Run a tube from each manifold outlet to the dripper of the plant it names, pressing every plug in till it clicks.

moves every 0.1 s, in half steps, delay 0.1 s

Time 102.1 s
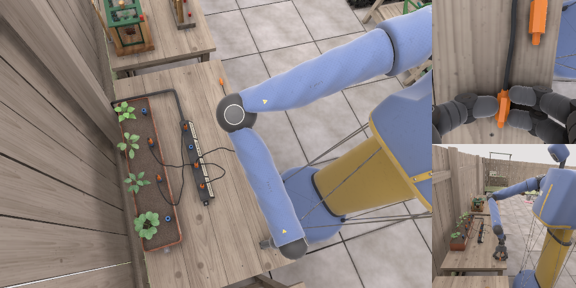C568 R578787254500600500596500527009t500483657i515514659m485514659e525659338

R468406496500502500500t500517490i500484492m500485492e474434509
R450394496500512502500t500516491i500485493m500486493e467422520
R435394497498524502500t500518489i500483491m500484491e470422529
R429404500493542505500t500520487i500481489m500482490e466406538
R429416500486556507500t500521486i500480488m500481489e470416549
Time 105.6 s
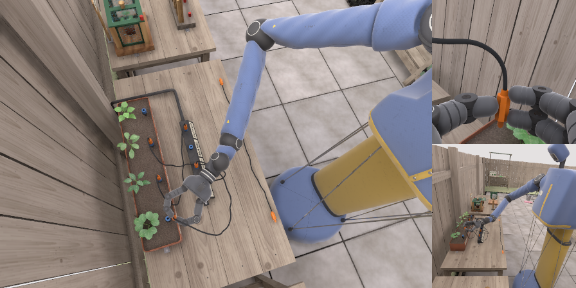C568 R471734271438504421422488561009t500482658i515514660m485514659e556688434

R462566505e514544460
R482548498t500523486m500480489e508530469
R496524497e504516482
R504508499500502500500t500520487i500482490m500482490e502506492
Rt500517490i500484492m500485492
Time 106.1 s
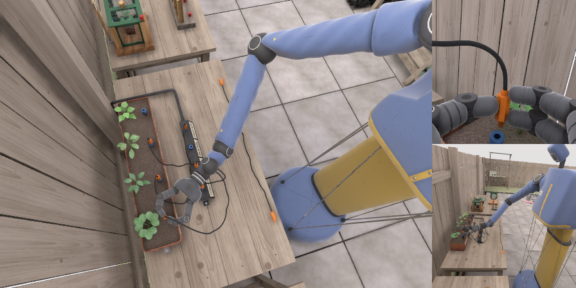C568 R465745272438500421422493562009t500483658i515514660m485514660e558694428

Ri500485492
hold
hold
hold
R502498498
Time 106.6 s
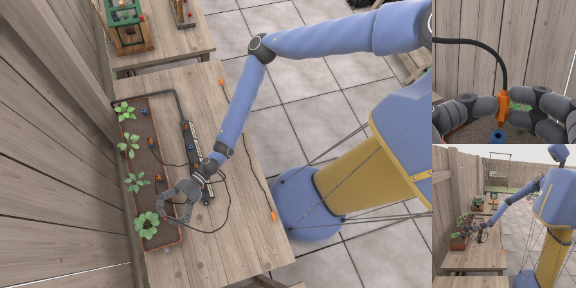C568 R465745272438500422422493562009t500482658i515514660m485514660e558694428

R502502498
R504504499
R504506499498500500500
R502508498
R502510498
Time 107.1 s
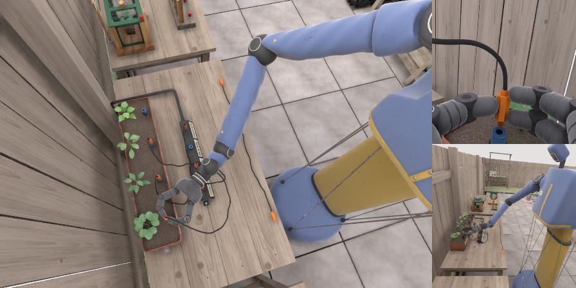C568 R466747272438500422422494562009t500482658i515514660m485514660e558696427

R502508500
R502508500
R502508500t500519489i500483491m500483491
R502510498t500521487i500481490m500482490
R502514498t500523485i500479488m500480488
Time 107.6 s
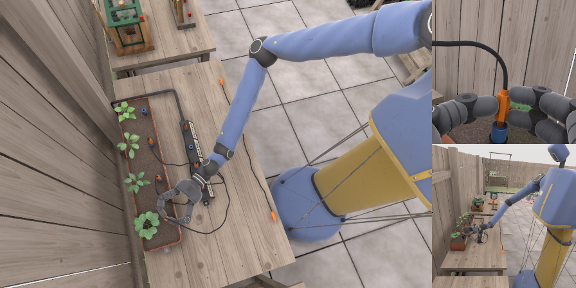C568 R465749272438499422422494562009t500483658i515514660m485514660e559697426

R504516499
R504516499
R504520501
R504524501
R504528499
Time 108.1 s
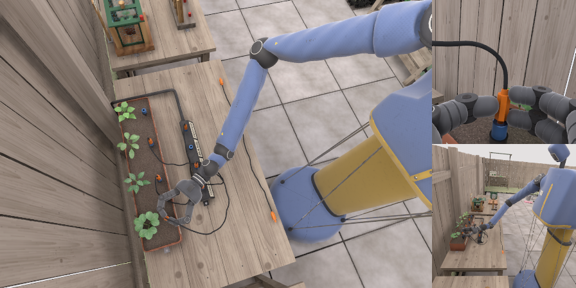C568 R465750272438499422422494562008t500483658i515514660m485513660e559698425

R504532499
R504536499
R504536499
R502538498e502510490
R500500498e501498504
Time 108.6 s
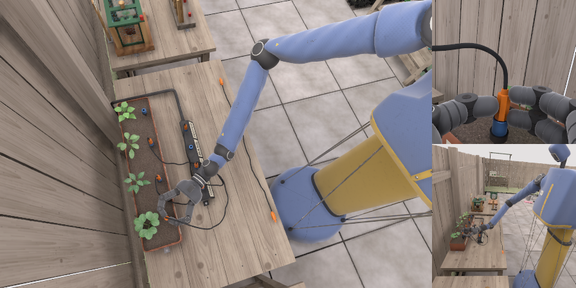C568 R465751272438499422422494562008t500483658i515514660m485513660e559699425

hold
hold
hold
hold
hold
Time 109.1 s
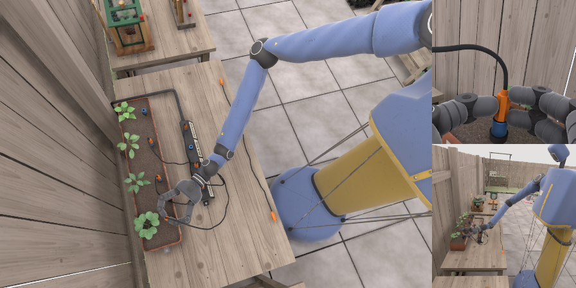C568 R465751272438500422422494562008t500483658i515514659m485513660e560698426

R503498496
R503494496
hold
hold
hold
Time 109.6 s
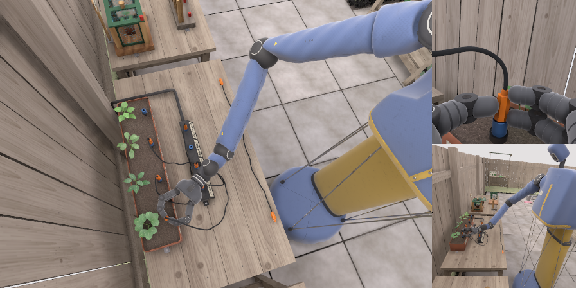C568 R465751272438500422422494562008t500483658i515514659m485513660e560698426

hold
R503498496t500520487i500482490m500483490
Rt500510494i500493495m500494495
R502500498t500497500i500506499m500506499
Rt500492501i500510500m500510500
Rt500491502i500510501m500511501
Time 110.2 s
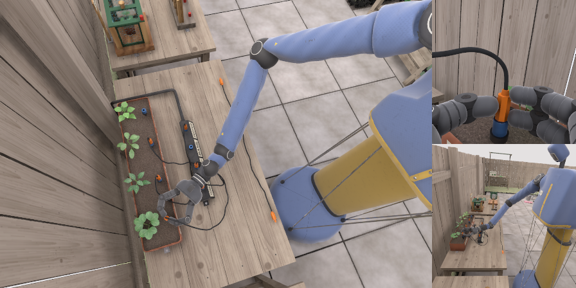C568 R465751272438500422422494562015t500480658i515518659m485518659e560698426

R502498498t500491502i500508501m500510501
Rt500497501i500503501m500507501
Rt500500499
Rt500502499i500499500
R504496501
R514494513m500499500
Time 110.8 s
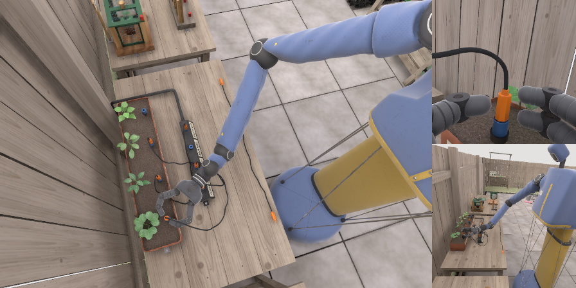C568 R465751272438500422422494562030t500474658i515525660m485528660e560698426

R529490530
R553480550505500505500m500498500e514476560
R572468559511500515500m500498500e516466573
R579468553526498534500m500498500e513462568
R574470537538498553500m500498500e506466550
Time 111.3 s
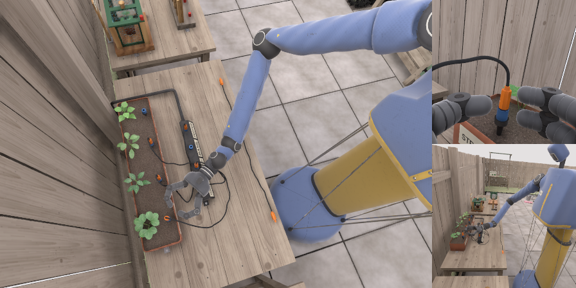C568 R477747283438501422423484562028t500475658i515525660m485526660e564692441

R563476523547498562500e499470535
R554480515549498563500e497472526
R551482510549496561500e493470523
R551482508551494559500e491464527
R552484506554488558500e486458528
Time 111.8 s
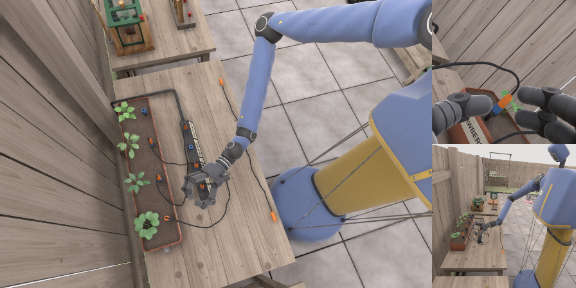C568 R493742288439502421447425539027t500475658i515525660m485524660e563683448

R550482504556484556500e484448529
R550486504555480552500e482442531
R549486502555478550500e480438531
R549488500555472550500e480436529
R549488500555468550500e480432527
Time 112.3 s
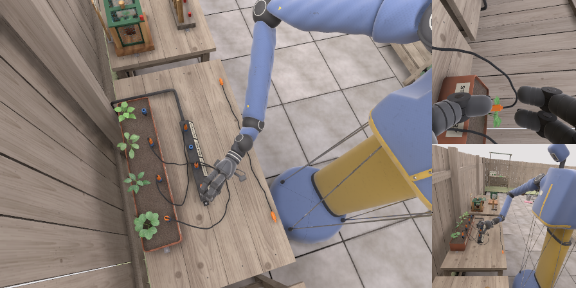C568 R506739289448516416490401488027t500475658i515524660m485524660e558669456

R551490500554464548500
R552490496554462546500
R550492496552458543500
R550494496551456543500
R548494495549452542500e471440500
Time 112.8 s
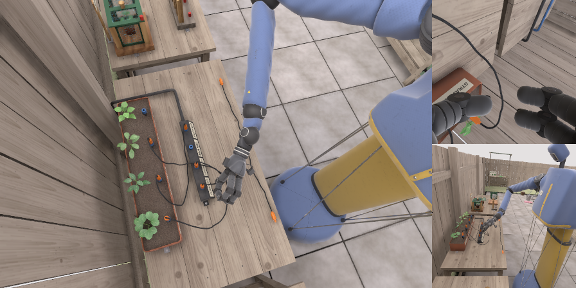C568 R519738289464538415540424449027t500475658i515524660m485524660e553654460

R550496494549450540500e466444489
R553496492547448538500e461448480
R555500491546446536500
R555500489546442536500
R555504489546442534500
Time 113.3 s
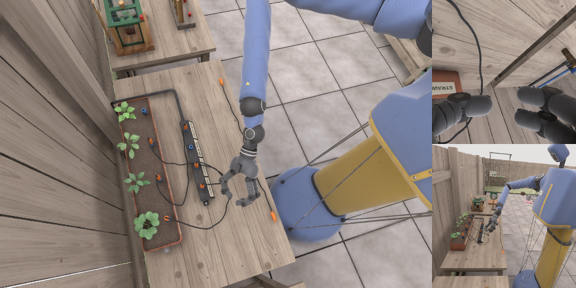C568 R533739288483563424584469455027t500475658i515524660m485524660e543643454

R557506489545440531500
R562508488545440528500e428462402
R568512485546440526500e421462378
R569516483547442522500e425480358
R567522483546452515500e439514355
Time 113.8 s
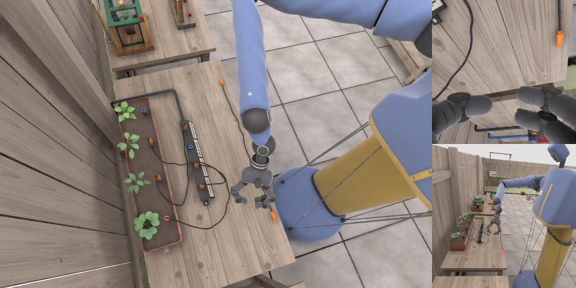C568 R549742286497586448600504501027t500475658i515524660m485524660e526637428

R562524484543462511500e452524354
R562526486539470508500
R564532484538482506500
R567542483538492502500
R567550483536498501500e487518324
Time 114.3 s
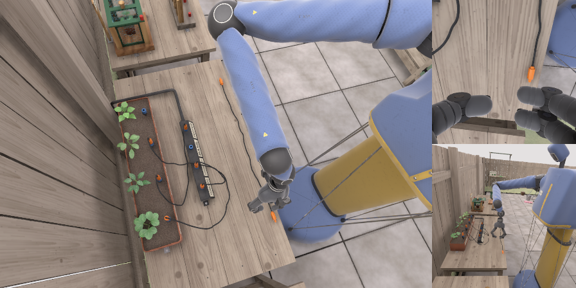C568 R565751283501598480595506531027t500475658i515524660m485524660e516641388

R566566485531500500500e495504334
R560582488524502501500e505516364
R540574492e514532419
R523556497
R508528500
